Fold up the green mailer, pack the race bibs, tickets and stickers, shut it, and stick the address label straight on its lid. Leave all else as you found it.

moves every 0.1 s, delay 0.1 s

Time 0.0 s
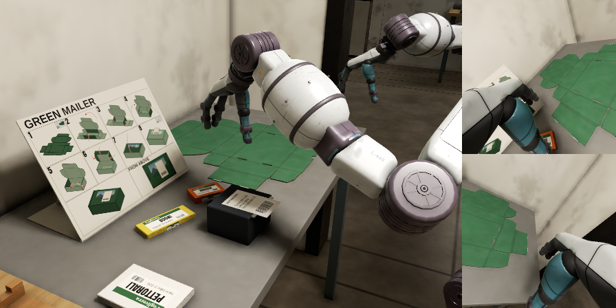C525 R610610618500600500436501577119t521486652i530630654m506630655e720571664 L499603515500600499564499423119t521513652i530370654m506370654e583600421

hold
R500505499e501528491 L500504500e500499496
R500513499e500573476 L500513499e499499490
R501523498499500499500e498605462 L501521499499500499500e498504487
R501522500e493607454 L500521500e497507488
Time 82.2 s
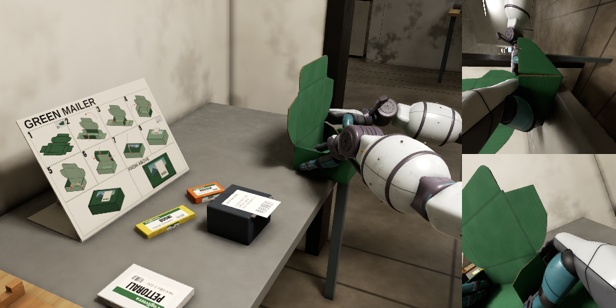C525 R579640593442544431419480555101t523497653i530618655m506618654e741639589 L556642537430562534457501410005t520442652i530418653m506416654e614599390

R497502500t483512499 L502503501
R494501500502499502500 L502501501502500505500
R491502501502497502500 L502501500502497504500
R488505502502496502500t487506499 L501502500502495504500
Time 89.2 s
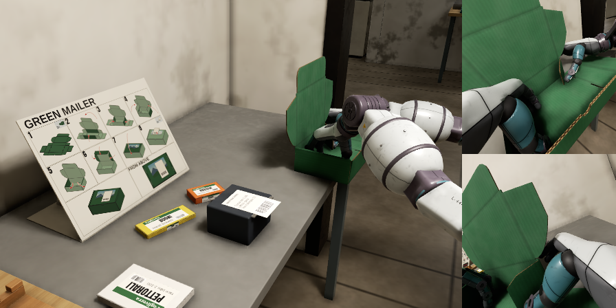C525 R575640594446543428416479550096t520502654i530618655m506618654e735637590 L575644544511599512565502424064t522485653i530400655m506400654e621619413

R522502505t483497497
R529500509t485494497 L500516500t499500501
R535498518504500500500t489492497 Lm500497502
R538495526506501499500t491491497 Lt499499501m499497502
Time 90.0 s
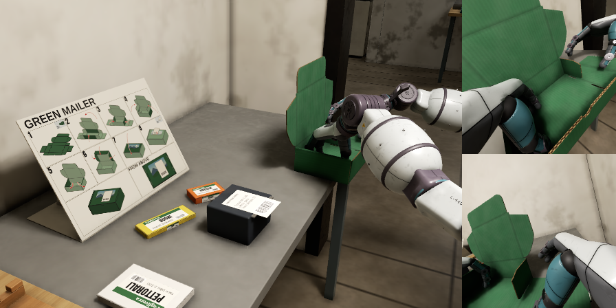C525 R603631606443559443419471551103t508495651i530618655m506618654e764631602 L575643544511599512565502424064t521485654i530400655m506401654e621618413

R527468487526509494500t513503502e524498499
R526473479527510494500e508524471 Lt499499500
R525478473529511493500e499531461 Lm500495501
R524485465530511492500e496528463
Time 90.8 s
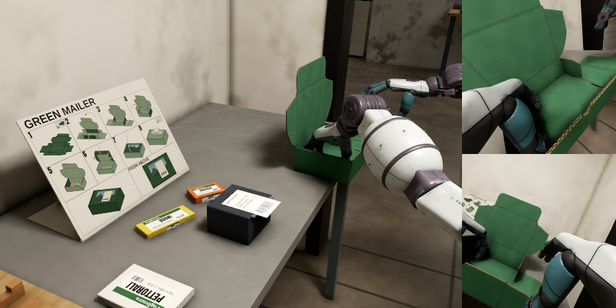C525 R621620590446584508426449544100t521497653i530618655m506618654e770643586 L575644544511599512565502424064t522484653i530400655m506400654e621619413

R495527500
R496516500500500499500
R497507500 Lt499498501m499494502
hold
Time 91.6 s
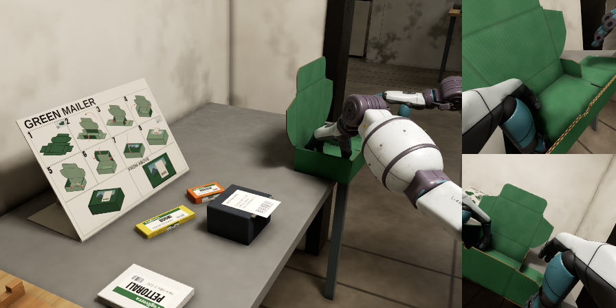C525 R618628591447584509426449544095t521500653i530615654m506616654e770646581 L575643544511599512565502424064t521484653i530400655m506400654e621619413

R469499515496499501500t500506500i500495500m500490500
R466499510t500500501i500495500m500495500
R464500500499500501500t500502500i500499500m500501500
R466501489t501508500i500496500m500501500e468504491
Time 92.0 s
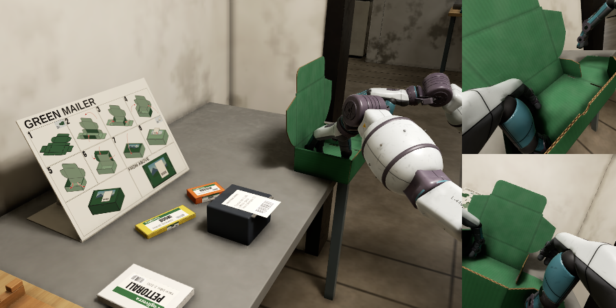C525 R605627594446584505426450545085t521502653i530608654m506608654e757645583 L575643544511599512565502424064t522484653i530400655m505400654e621619413

R469503481501501500500e469506486
R475503476502502498500t501508500i500496500m500498500e471507482 Lm500493502
R480504473502502496500t501508500i500495500m500496500 Lt498499501
R487503473502503496500t501508500i500494500m500494500
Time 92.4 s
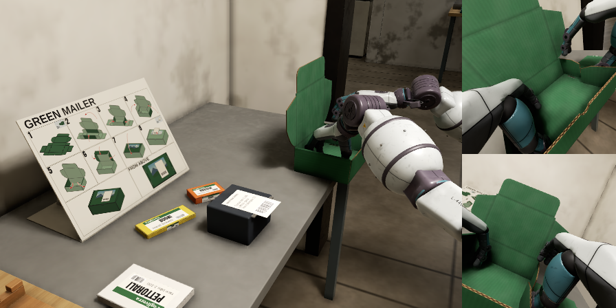C525 R596627587448585507426450545076t520510653i530605654m506608654e748647579 L575643544511599512565502424064t522484653i530400655m505400654e621619413

R492503474502503496500t501498500i500501500m500498500
R496503478502502496500
R497503485502502497500t501492500i500504500m500502500 Lt498500500
R498503492t501494500
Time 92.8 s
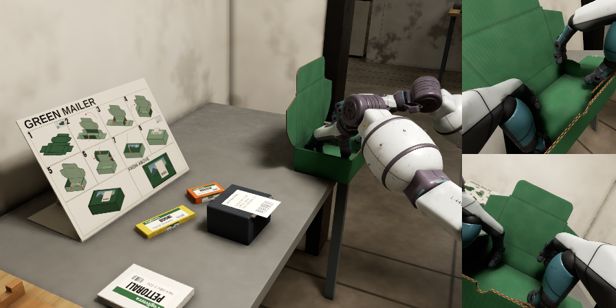C525 R594628577453587512425453546072t521512653i530605654m506605654e739649570 L575643544511599512565502424064t522484654i530400655m506400655e621618413

R498503499t502495500 Lt498500499
R500503512499499501500t502495500
R503502524498498503500
R512502536497497505500e529493525
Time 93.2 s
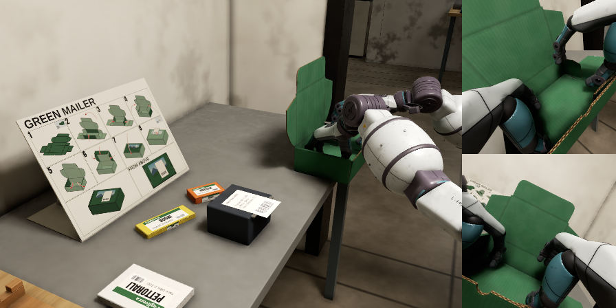C525 R595628580451587511425452546077t522508653i530605654m506606654e741649572 L575643544511599513565503424064t522484653i530400655m506400655e621619412

R521502542495498505500e538491528 L500516500500501499500
R530501541490503502500t499500500e535494519
R534499534483510498500t499502500e522498506
R530498524476516493500t499503500
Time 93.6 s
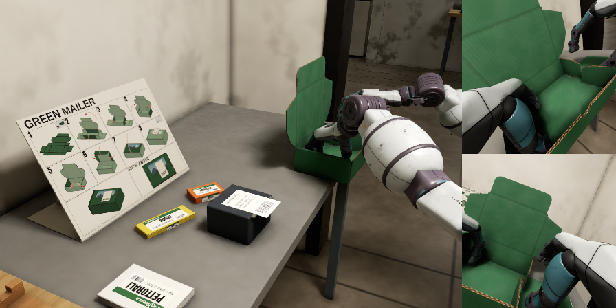C525 R604627593448585503428454552078t522507653i530605654m506606654e752647580 L575643544510599512565503424064t521484653i530400655m505400655e621619412

R523498519471521489500
R519498515469523487500
R518498515468524486500 Lm500494501
R519498515468523485500 Lt497500501
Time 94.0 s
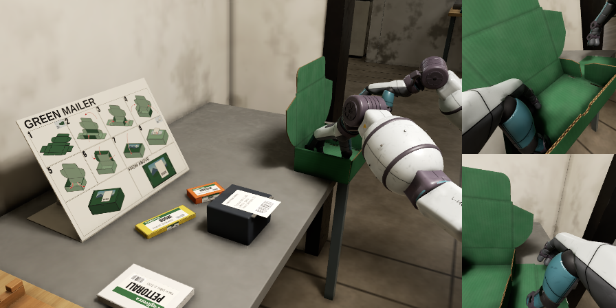C525 R616626600459588477447497584076t521510653i530605654m506606654e744648574 L575644544511599512565503424064t522484653i530400655m506399654e621619412

R519498515468523485500
R519499514468523485500e461493496
R519499513469523486500e475488513 Lm501495502
R516499512474519488500e500482537
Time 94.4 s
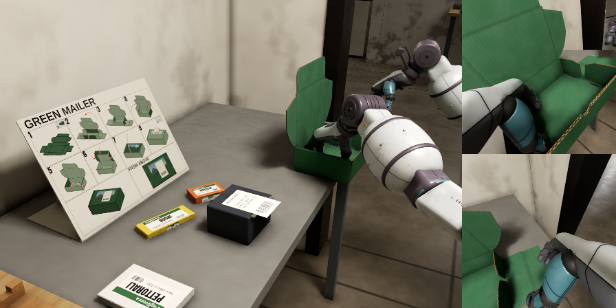C525 R625624605463579451478544587076t521510653i530605654m506606654e730646573 L575643544511599512565502424064t522484654i530400655m506399654e621618413

R513499512479515490500e522475557 Lt497501500
R512500510482513491500e530471559 L500516501m500495502
R514501510480515490500e531470555
R517501511474518489500e531469549
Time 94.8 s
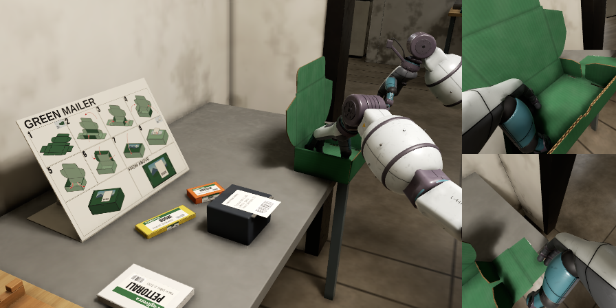C525 R631623608460568439503568574076t521510653i530605654m506606654e740636594 L575643544511599512565502424064t522484654i530400655m506400654e621618413

R518501513472519489500e529472540
R516500512475517490500e524478529
R511501508483512493500e517485519
R504501504491506496500e509492510
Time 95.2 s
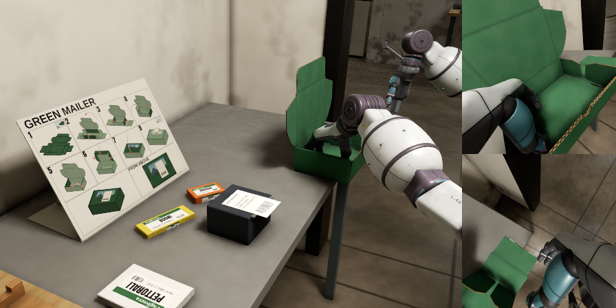C525 R638622611452552429527585545076t521510653i530605654m506606654e750627607 L575643544511599512565502424064t522484654i530400655m506400654e621618413

Lt497500499
hold
R498502501
Lm500493502
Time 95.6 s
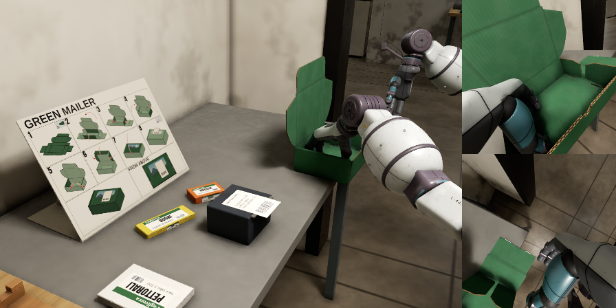C525 R638622611452551428528586542076t521510653i530605654m506606654e751626608 L575644544510599512565503424065t522485653i530400655m506400654e621619413

hold
R498501502
Lt496499501
hold
hold
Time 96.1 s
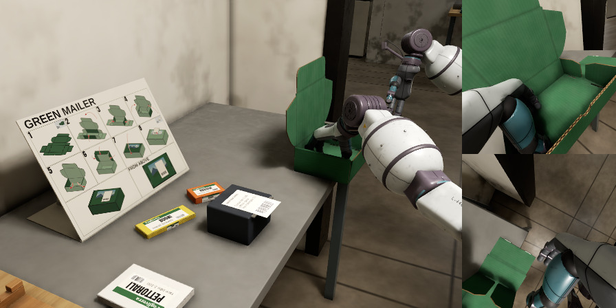C525 R638622612452551428528586542076t521510653i530605654m506606654e751626608 L575644544510599512565503424065t522485653i530400655m506400654e621619413

R497511501t500497500i500504500m500503500e507496504
R495520502t500494500i500507500m500507500e515491510
R494530503t500491500i500510500m500510500e521486514
R492533503500500500500t500489500i500511500m500511500e520484516
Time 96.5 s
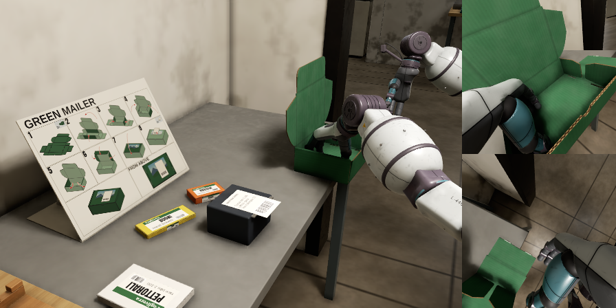C525 R637626612452551428528586542084t521506653i530610655m506610655e756623611 L575643544511599512565502424064t521484653i530400655m506400655e621618413

R488531497t500491500i500508500m500508500e512487512
R484524489e500496504
R480513481
R479503477501499500500
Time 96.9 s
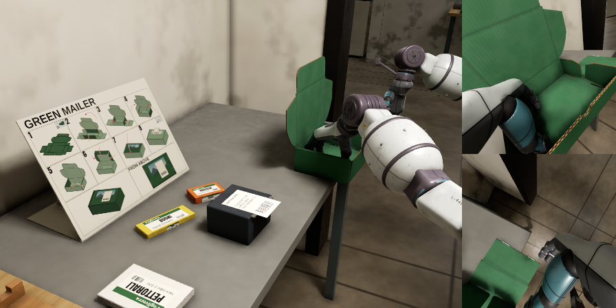C525 R633637609452551428528586542104t521496653i530620655m506620655e757621613 L575643544511599512565502424064t521484653i530400655m506400654e621618413

R484489480506497503500
R492478486512494506500
R498473489518490510500
R500474488522487513500
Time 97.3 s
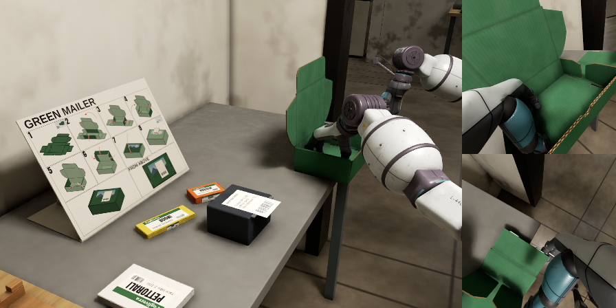C525 R628631602453556432521582553104t521495653i530620654m506620655e755619614 L575643544511599512565502424064t521484654i530400655m506400654e621618413

R499480486526485515500
R499486485529484516500
R498490484530483517500e524499500 Lt497500499
R497492485530482518500e526502497 Lm500493501
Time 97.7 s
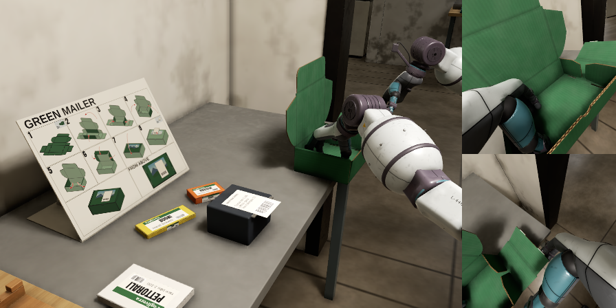C525 R629624596453570446490557582104t521495653i529620654m506620655e763616617 L575643544511599512565502424064t521484654i530400655m506400654e621618413

R495495486530482518500i501499500
R492499489530483517500
R488503491530483517500
R485505494530483518500 Lt497500501m500494502
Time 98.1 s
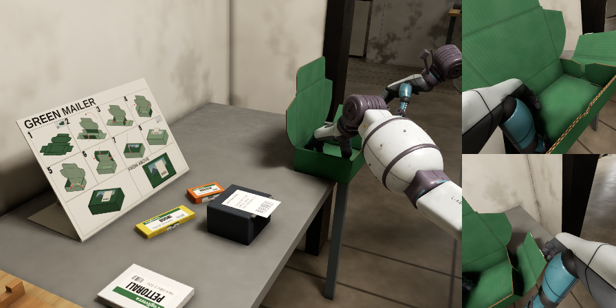C525 R627621592447577465459512591104t521496653i530620654m506620655e772616616 L575644544511599512565502424065t521484652i530400655m506399654e621618413

R483507494530483518500e522503494
R481508492530484517500
R477509484525491512500
R473507476519500506500i501501501 Lm500494502
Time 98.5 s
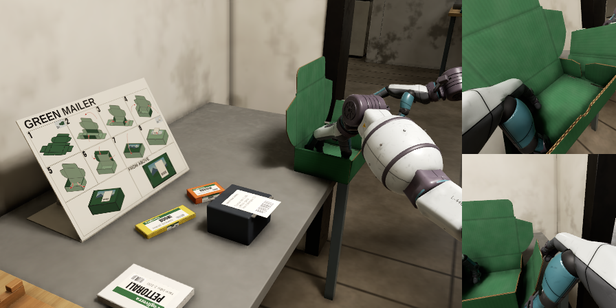C525 R620623589434574485443464574104t521496653i530619654m506620655e777620612 L575644544511599512565502424064t521484653i530400655m506399654e621618413

R469503473514504499500e455533474
R467500476512503493500e446518486
R468500482513494484500e444493509
R472502485513485477500e447473525
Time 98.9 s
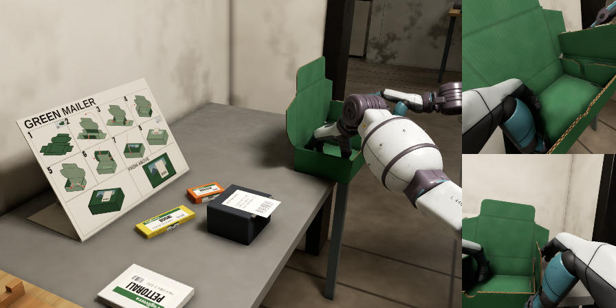C525 R609623579436577502443451566104t521496653i530621655m506620655e757628606 L575643544511599512565502424064t521484653i530400655m506399654e621618413

R478504490510482477500i500499499e457465530 Lm500495502
R484506493505484481500
R491505497501490489500
R496503500500496495500i501500500
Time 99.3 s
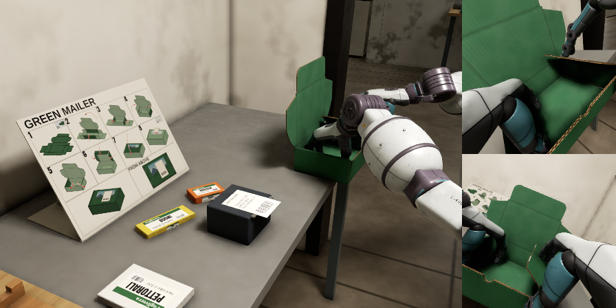C525 R603625575460592502418463545105t521495653i529620654m506620655e744617615 L575643544511599512565502424065t521484653i530400655m506399654e621618413

R498502501
hold
hold
R494507494503483490500t500502500i501497500m500498500
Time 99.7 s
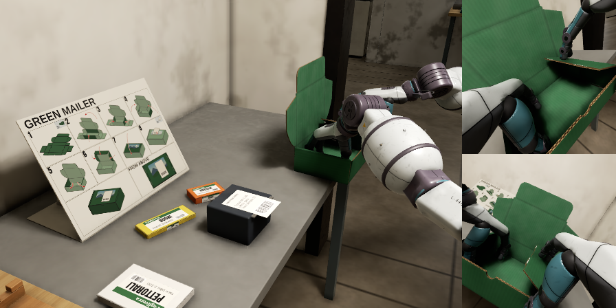C525 R603625575462592502417465544105t521495653i530621654m506620655e744617615 L575643544511599512565502424065t521484653i530400655m506399654e621618413

R492512489506468481500t500505500i500494500m500495500 Lm501495502
R494513495504467475500t500505500
R499515501502475473500t500505500i500493500m500495500
R507513505506478474500t500505500i500494500m500495500
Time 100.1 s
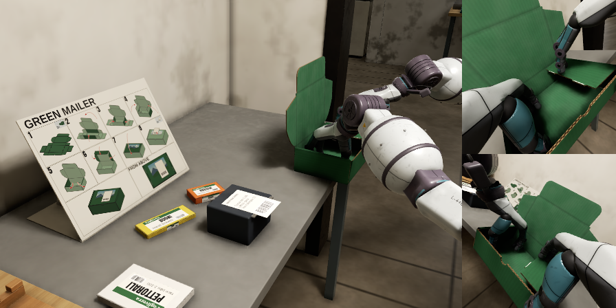C525 R602628572481598499403482513097t521499653i530615654m506618654e737605622 L575643544511599512565502424064t521484653i530400655m506399655e621618413

R513512506511476477500t500505500i500494500m500495500 Lt497500500m500495502
R519509510513477489500t500505500i500493500m500495500
R520505515513479501500t500505500i500494500m500495500
R512504517512480509500t500505500i500494500m500495500
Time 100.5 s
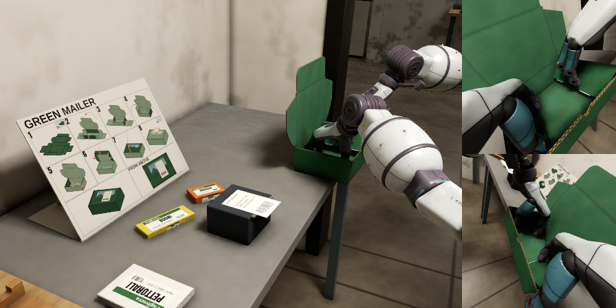C525 R610632575506599514403509478086t521505653i530607654m506616654e732594628 L575643544511599512565502424065t522485653i530400655m506400655e621619413

R497503516512479511500t500505500i500494500e521490510 L500515500
R482504514513478512500t500504500i500494500m499500500
R473505512514477513500t500504500i500499500 L500516500m500495502
R473507510513477513500t500504500 L500516500
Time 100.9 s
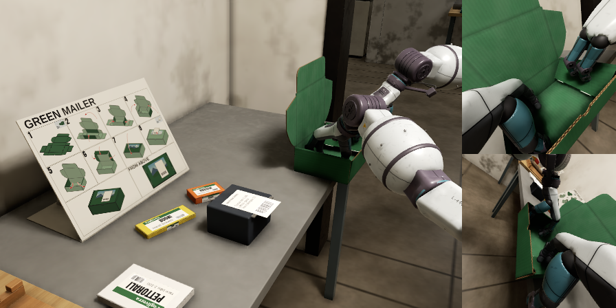C525 R607632581484594530413501450076t521511653i530600654m506613654e738591630 L575643544511599512565503424064t522484653i530400655m506400655e621619413

R476508509512478512500t500504500
R478509509512479512500t500504500
R479509509511481512500t500504500 Lm500495501
R482510508509485509500t500504500
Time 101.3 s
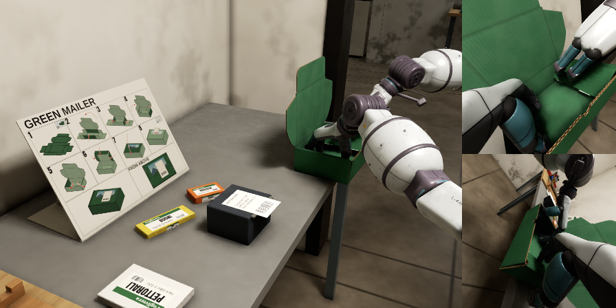C525 R597634585458583536433498426073t521515653i530602654m505615654e738590631 L575643544511599512565503424064t521484653i530400655m506399655e621619413

R484510509506489506500
R485510508505492504500t500503500
R486509509504494504500t500503500 Lt497500499
R490508506503496502500
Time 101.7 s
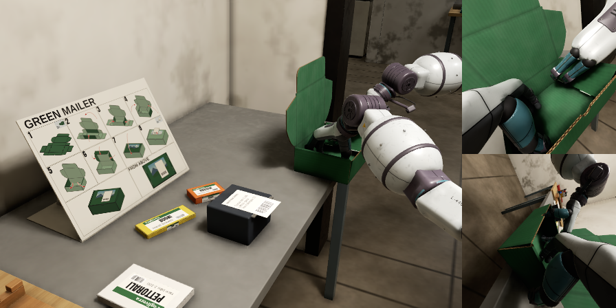C525 R591636587445576536445500416070t522519653i530602654m505615654e737589631 L575643544511599512565502424064t521484653i530400655m506399654e621618413

R493508505t500502500
R494507504t500502500
R495507504 Lt497499501
R496506503t500502500
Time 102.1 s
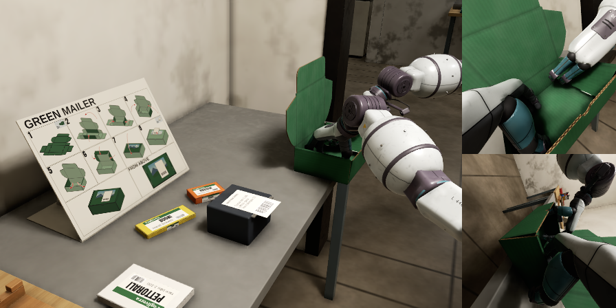C525 R589638589443574536447501415067t522521653i530602654m505615654e736589631 L575644544510599512565503424065t521485652i530400655m506399654e621619413

R498505503 Lm499496502
R499505503
R499505503t499502500
R499504503 Lt497500500
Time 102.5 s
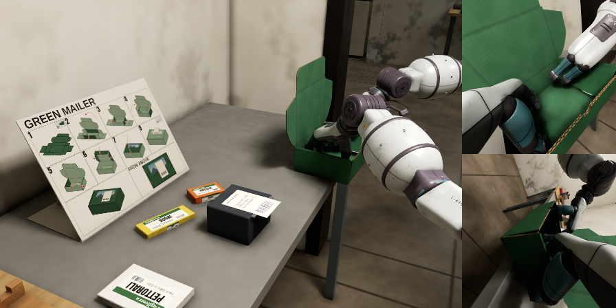C525 R589639590443574536447501415066t522523653i530602654m505615654e736589631 L575643544511599512565502424065t521484653i530400655m505399654e621618413

R499503504 Lm500496502
R499503504t500502500
R499503504i500499500
R500503504 Lm500496502
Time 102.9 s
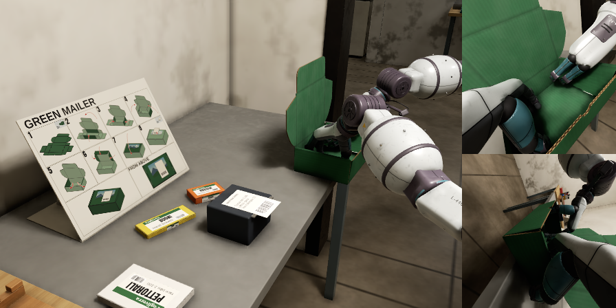C525 R589640591443574536447501415064t521525653i530603654m505615654e737589631 L575643544511599512565502424065t521484653i530400655m505399655e621619413

R500503504t500501500i500499500
R500503504t500501500i500499500
hold
Rt500501500i500499500
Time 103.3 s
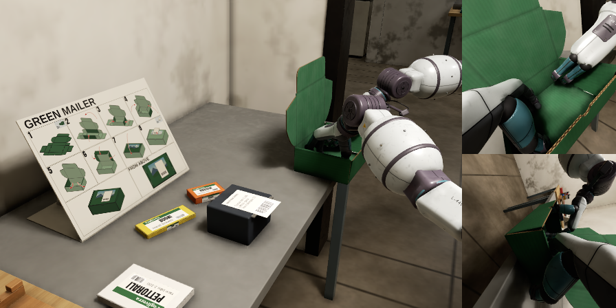C525 R590640592443574536447501415064t521526653i530605654m505615654e738589631 L575643544511599512565503424065t521484653i530400655m506400655e621619413

R498502502t500501500 Lm501496501
Rt500501500
Rt500501500
hold
Rt500501500
Rt500502499i500495500m500498500 Lm500497502
Rt501516496i500486500m500492500
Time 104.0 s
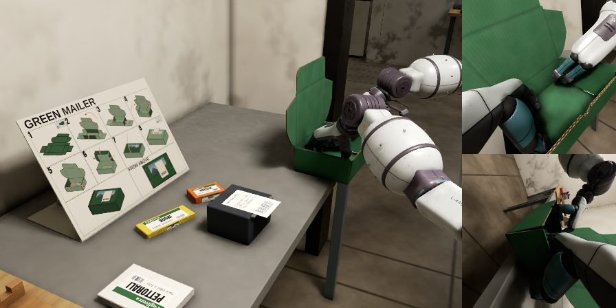C525 R590640592443574536447501415063t522527653i530606654m505615654e738589632 L575643544511599512565502424065t521484653i530400655m506399654e621618413

Rt502529491i500477498m500488499
Rt503530490i500475497m500488499
Rt502523492i500477496m500487499
Rt502520493i499482496m500489499
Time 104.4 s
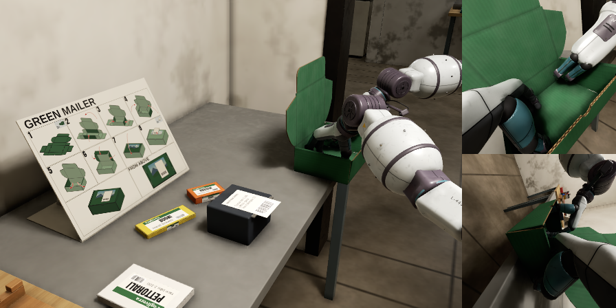C525 R590640592443574536447501415028t523547648i530590653m506601653e738589632 L575643544511599512565502424065t521485653i530400655m506400655e621619413

Rt502521493i499481496m500491499
Rt503523492i499480495m500493499 Lm500496501
Rt503524491i500479495m500495499 Lt497499500
Rt503524491i500478495m500495500
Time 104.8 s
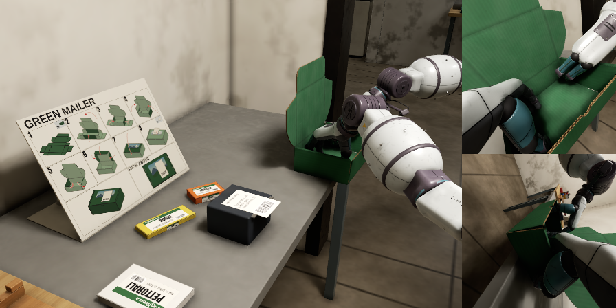C525 R590640593443574536447501415018t522550649i529586654m506591652e738589632 L575643544511599512565502424065t521485653i530400655m506400654e621618413

Rt503524490
Rt503524490i500481495m500496500 Lt497498501
Rt503525489i500484495m500496499
Rt504525489i500486495m500496499
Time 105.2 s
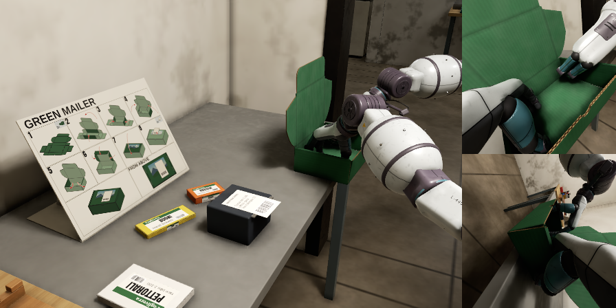C525 R590640593443574536447501415007t522554649i530578653m506586652e738589632 L575643544511599512565502424066t519485654i530400655m506398654e621618413

R497502496i500485495m500497499 Lt499498500
Rt504524489i500483495m500497500 Lt502498500i500501500m500499501
Rt504525489 Lt503492499i500505500m500503500
Ri499481494 Lt504485498i500509499m500505499
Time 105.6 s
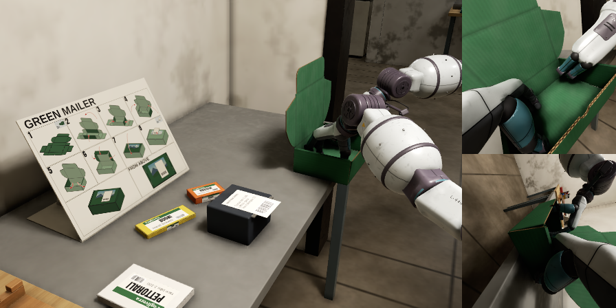C525 R590640593443574536447501415005t522556649i530579654m506582651e738589632 L575643544511599512565502424065t518485653i530401655m506398654e621618413

Rt504526488i499480493m500498500 Lt504483498i500509499m500506499
Lt503488499i500504499
Lt502495500i500498500m500503500
Lt501500501i500495501
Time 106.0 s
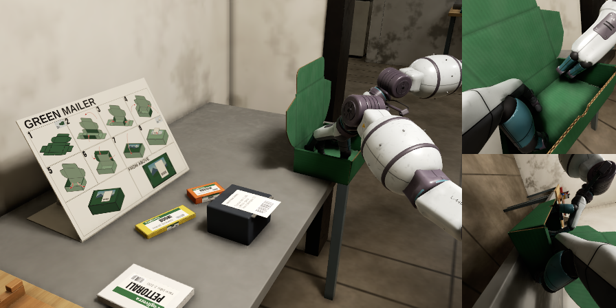C525 R590640593443574536447501415004t522556650i530579654m506582652e738589632 L575644544511599512564502424051t520476652i530408654m506401653e621618413

L500515500t501503501i500495501m500500501
L500516500t501504501i500496501
L501515500t501505501i500497500
L501509500t501505501m500499501
R496503498 L500505500
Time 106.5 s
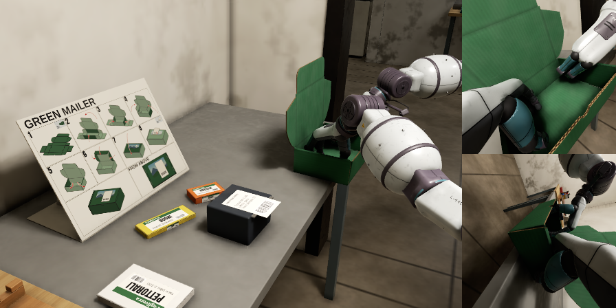C525 R590640593443574536447501415004t522556650i530579654m506582652e738589632 L575644544511599512564502424055t520477652i530402655m506402653e621618413

R493503500500499500500 L497504502t501506501i500499500
R488502503 L492504504501499500500m500498501
R482502507500498499500 L485504508
R476503511 L479504511501498500500i500499500
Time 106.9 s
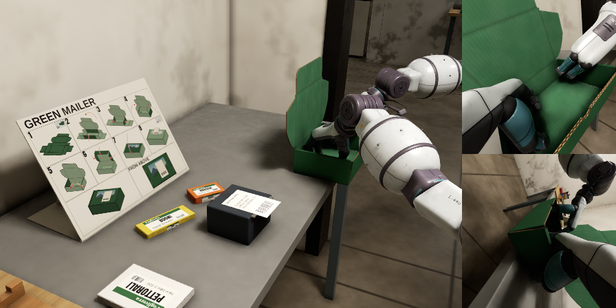C525 R588640593443574535448500415004t522557649i530580654m506582652e737589631 L573644545511599512565502424060t521481653i530401655m506402654e620618414

R471503515500498500500 L475504513501498500500
R469503515500498500500t504519492i500484495m500499500e474495495 L473504514500498500500
R469503516t505518492 L472504514500498500500t499499500
R469503516501499499500t505522489i500482494m500498499 L472504515500498501500
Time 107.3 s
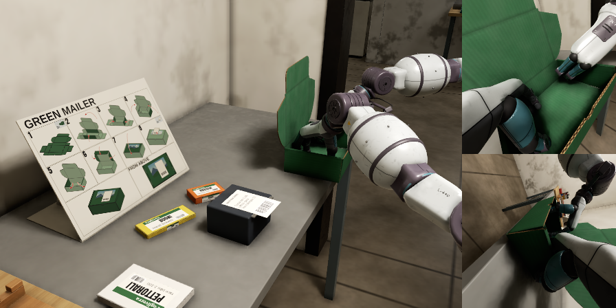C525 R576640599442574533451500413004t521557650i530580654m506583652e725587629 L563644550511599513567502426063t522484653i530401655m506401654e617616423

R470503515501498499500t505525487i499479493m501497499 L473504514500498501500
R473503514t505525487 L476504513500498500500
R477503511500499500500t505526487i499478492m500495499 L480504511
R483503509501499500500t506526487 L485504508501499500500
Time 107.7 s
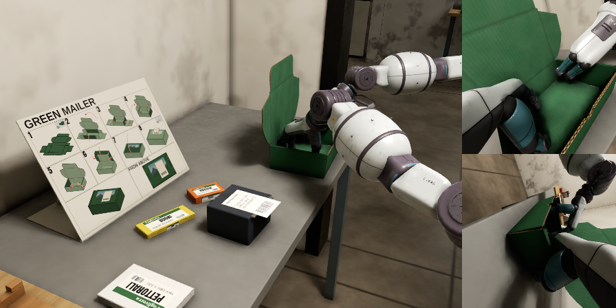C525 R565640604441575532453500412004t521557650i530580654m506583652e716587625 L553644555511599513569502428063t522484653i530401655m506402654e615613431

R490503505 L491504504
hold
hold
hold
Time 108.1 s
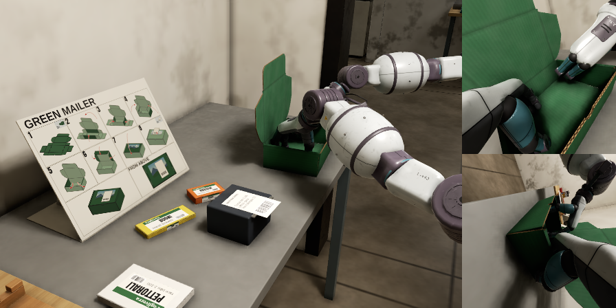C525 R561640606441574531453500411004t521557650i530580654m506583652e713587624 L550644557511598513569502428063t522484653i530401655m506401654e615613432

R500505500501499502500t505520491i500482494m500497499
R500508501503498505500t505515494i500485496m500499500
R500511501504497508500t504512495i500488497m500501500
R500513501505496509500t504510496i499489497
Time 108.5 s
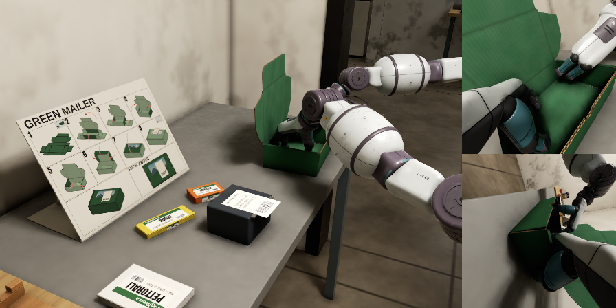C525 R561640606435569532456500410005t521556650i530580654m506583653e716589624 L550644557511599513569502428062t522483653i530401655m506401654e615613432

R500516502505495508500t504508497i499491498m500501500
R499517502505495508500t505507498m500502501
R499519502504497506500t502506498
R499521503t501506498i500492498
